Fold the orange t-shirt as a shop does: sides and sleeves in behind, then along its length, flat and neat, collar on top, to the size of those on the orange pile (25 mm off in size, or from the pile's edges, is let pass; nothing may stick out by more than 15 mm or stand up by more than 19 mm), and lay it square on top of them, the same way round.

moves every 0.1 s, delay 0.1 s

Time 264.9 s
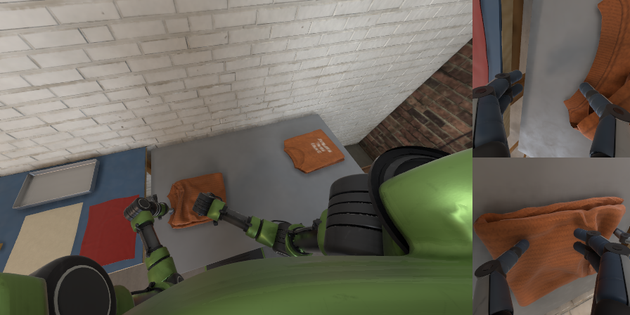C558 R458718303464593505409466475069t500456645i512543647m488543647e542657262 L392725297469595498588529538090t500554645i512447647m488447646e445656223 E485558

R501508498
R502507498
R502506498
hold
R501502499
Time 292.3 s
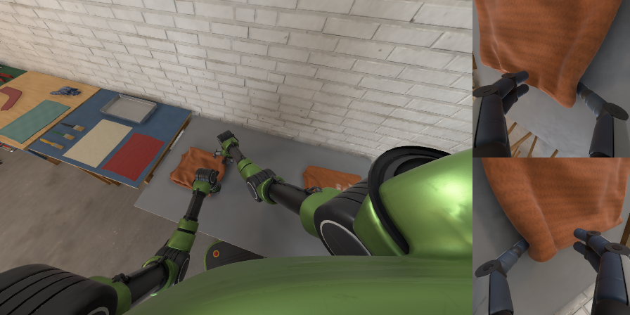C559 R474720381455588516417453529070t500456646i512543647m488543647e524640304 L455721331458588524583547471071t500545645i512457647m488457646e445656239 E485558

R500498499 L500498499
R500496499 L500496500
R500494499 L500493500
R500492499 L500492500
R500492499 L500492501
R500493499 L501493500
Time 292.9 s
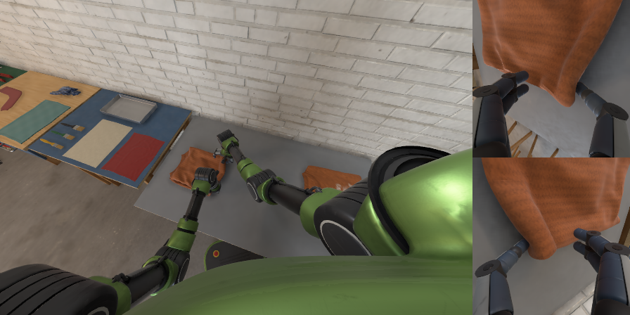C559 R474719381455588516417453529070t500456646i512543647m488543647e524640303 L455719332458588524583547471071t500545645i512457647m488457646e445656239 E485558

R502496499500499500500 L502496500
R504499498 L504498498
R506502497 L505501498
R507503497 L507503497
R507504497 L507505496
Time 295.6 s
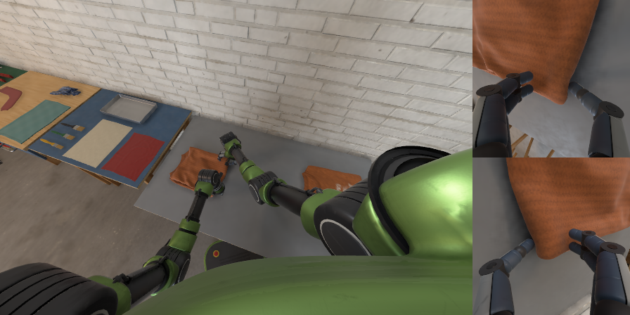C559 R481722379461591514414459530054t500464645i512535647m488536647e526642302 L462722329464591522586541470054t500535645i512464646m488464646e446656239 E485558

R513501494497500491500i500501500m500501500 L513501494497500491500
R511503495496500489500 L511503495496500489500t500502500
R509505496496500489500 L509505496496500489500i500499500
R506506497497500491500 L505507498497500491500
R503507498498500493500 L503508499498500493500
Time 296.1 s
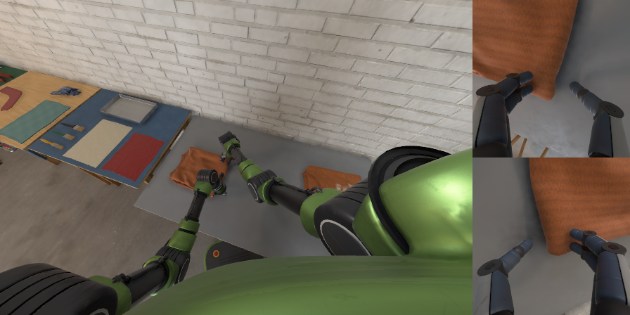C559 R486723377472596510410471532058t500462645i512537647m488537647e524640303 L467723327475595518590530468057t500538646i512464646m488464647e445656239 E485558

R501507499 L501508499
R501506499499500497500 L501507499499500497500
R501504499 L500504499
hold
hold
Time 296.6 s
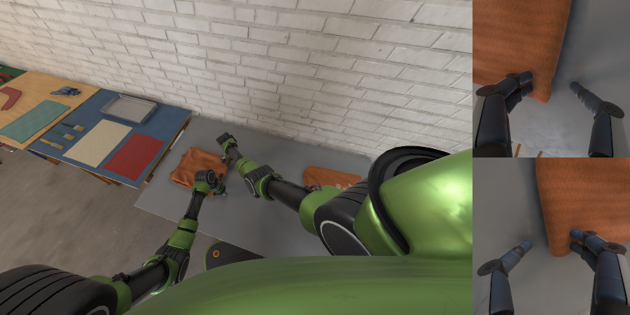C559 R487726377479597508408478532058t500462645i512537647m488537647e522637307 L468726327481597516592523468058t500538646i512463647m488463647e445656240 E485558

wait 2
R499499499 L499500499
R498499499 L498500500
R496499500501500500500 L497500500
R495499501 L495499501
R493499502502500500500 L494499502
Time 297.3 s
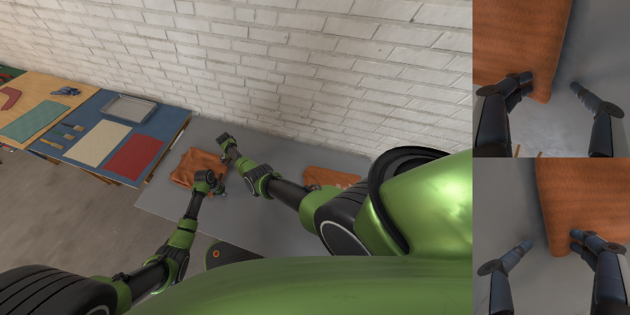C559 R487726377479597507408478533058t500462645i512537647m488537647e521637307 L467726327482597516592523468058t500538646i512463647m488463647e445656240 E485558

R491499502 L492499502
R490499502 L492500502
R490499502501500499500 L491499502
R490499502502501499500 L492499502
R491499502 L492499502
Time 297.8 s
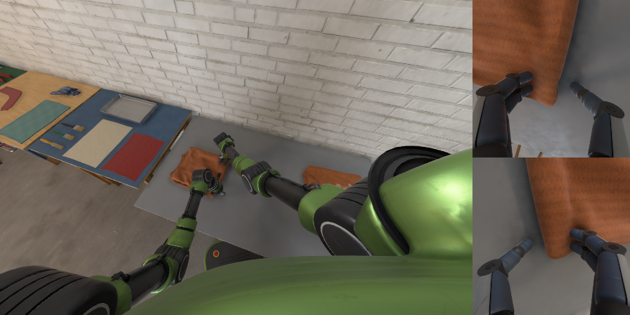C559 R483726378479597509408477532058t500462645i512537647m488537647e518634309 L465726328482597516592523468058t500538646i512463647m488463647e445656241 E485558

R491498502 L492500502
R491499502502500500500 L491500503
R491499502 L492499503
R492499502 L493499502
R494499501 L495499501
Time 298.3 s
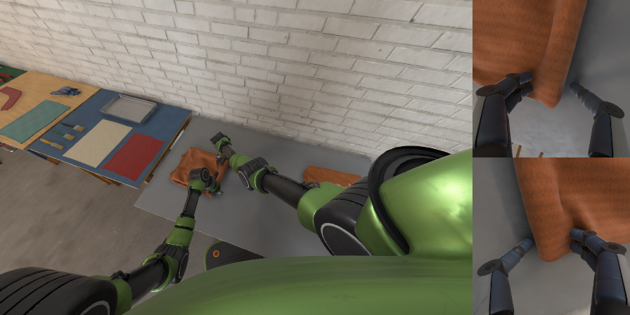C559 R479726379480597512408477532058t500462645i512537647m488537647e515631311 L461726330482597516592523468058t500538646i512463647m488463647e445656241 E485558

R495498500 L496499501
R497498500501500500500
hold
L499500499
hold
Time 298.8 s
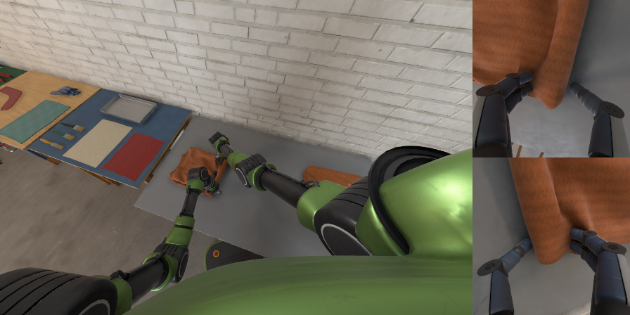C559 R477726380480597513408477532058t500462645i512537647m488537647e513629313 L460726330482597516592523468058t500538646i512463647m488463647e444656242 E485558

R501499498
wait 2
R502499498500501499500 L501499499m500501500
R503499498t500504500i500497500m500497500 L502499499t500496499i500503499m500503499
Rt500503500 Lt500497500i500503500m500503500
R503499498t500504500i500496500m500497500 Lt500495500i500504500m500504500
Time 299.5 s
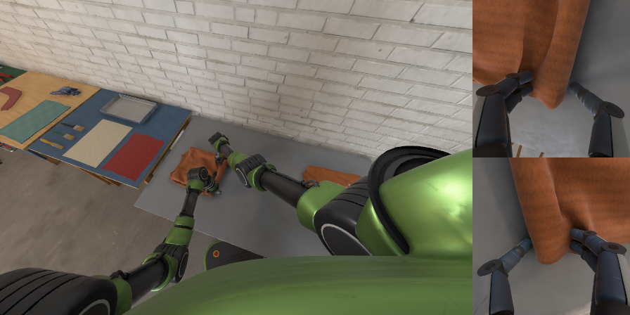C559 R478726380481597513408478532057t500462645i512536647m488537647e513629313 L460726330482597516592523468056t500538645i512464646m488464647e444656242 E485558

Rt500511498i500491499m500491499 L501499499t500489498i500508499m500509499
Rt500518496i500486497m500486497 Lt500498500i500501500m500502500
Ri500487497m500486497 Lt500493499i500506499m500506499
Rt500509499i500492499m500491499 Lt500492499i500507499m500507499
Rt500502500i500497500m500497500 Lt500492498i500507499m500506499
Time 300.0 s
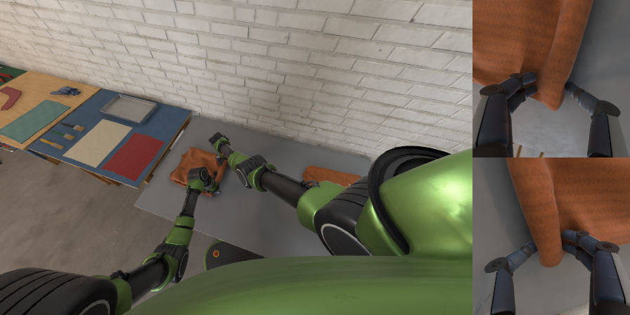C559 R478727380481597513408478533028t500479642i512523644m488524645e514629312 L460726330482597516592523468043t500530645i512469646m488471646e444656242 E485558

Rt500495502i500503501m500503501 Lt500495500i500505500
R501498498t500490503i500508502m500507502 Lm500502500
Rt500489503i500509502m500508502 Lt500501501i500500501
Li500500501m500501501
Lt500501501
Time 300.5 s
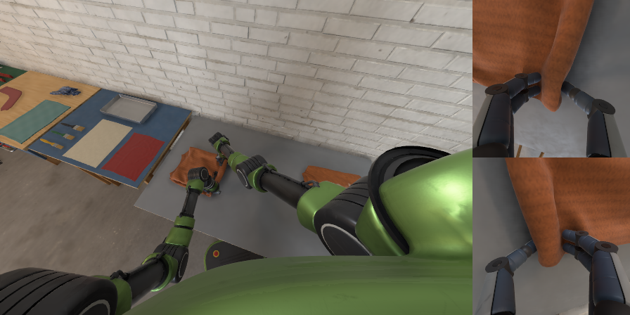C559 R478726380481597513408478533036t500473645i512527646m488526646e514630312 L460726330482597516592523468029t500523644i512476646m488477645e445656242 E485558

Lt500501501
hold
R501499499t500503500i500498500m500498500 L501500499t500501500
Rt500508498i500494499m500494499 Lt500502500i500499500m500498500
Rt500513497i500491498m500491498 Lt500504500i500497500m500496500
Rt500512497i500491498m500491498
R501499498t500506499i500495499m500494499
